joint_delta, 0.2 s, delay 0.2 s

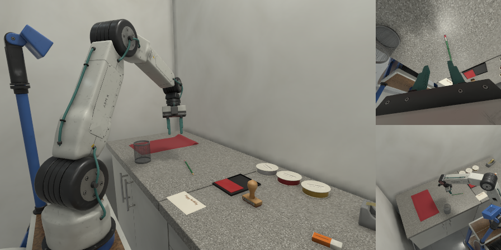R joints -38 24 93 -9 79 -25, 692 287 155, -12 -30 -95, 92 -39 1, 45. Camera 222 -655 402, 49 85 -20, 86 -50 -3

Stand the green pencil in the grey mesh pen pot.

R533566498470438440500
